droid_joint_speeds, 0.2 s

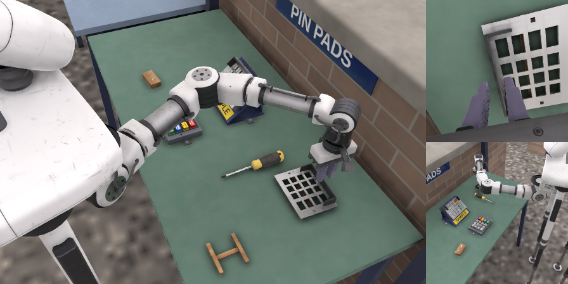R joints -18 94 86 84 -93 -93 41, 771 -239 61, 0 -2 -100, -95 30 -1, 21. Torso joints 630. Base. Camera 107 -564 913, 43 53 -73, 78 -62 1

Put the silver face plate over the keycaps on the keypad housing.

[0.02, -0.09, 0.05, -0.01, 0.08, 0.05, 0.01, 0.84, 0.000, 0.000, 0.000, 0.00]
